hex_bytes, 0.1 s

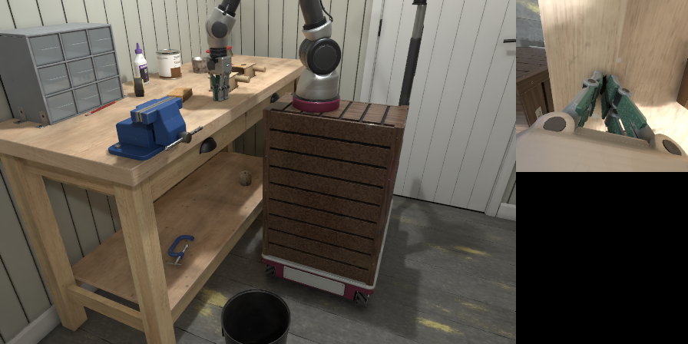R -143 379 1349, 0 100 0, -83 0 56, 11. Camera 1277, 0 47 89, 100 0 0

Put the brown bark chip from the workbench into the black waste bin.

7F580479C800800800EDB
